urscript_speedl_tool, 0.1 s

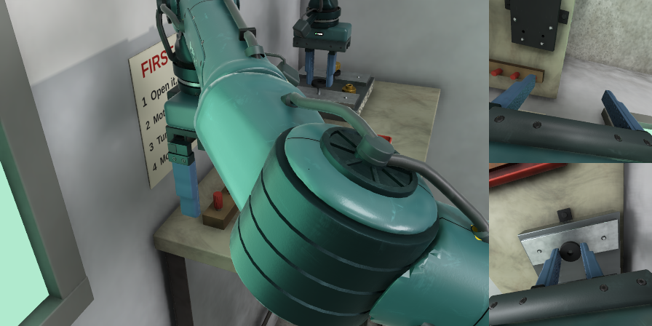R 151 393 958, 0 100 1, -92 0 40, 33. L -46 317 473, 0 100 0, -41 0 -91, 110. Base. Camera 1317, -2 53 85, 100 3 0

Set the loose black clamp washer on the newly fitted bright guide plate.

speedl(in_tool([0.003, 0.002, 0.025, 0.00, 0.00, 0.00]), a=5) # right
rq_move(255) # right
speedl(in_tool([0.000, 0.000, 0.000, 0.00, 0.00, 0.00]), a=5) # left
rq_move(0) # left
set_base([0.000, 0.000, 0.00])
